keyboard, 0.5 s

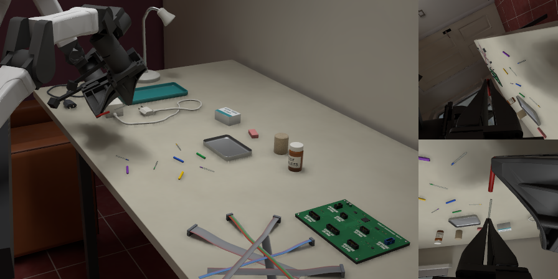R -210 542 1480, 48 84 24, -28 -12 95, 2. L -290 573 1468, 47 29 -84, 18 90 41, 5. Camera 680, 0 40 92, 100 -1 0

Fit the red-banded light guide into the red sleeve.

R> a9 f11 s11 k1 j2 x2 L> x5
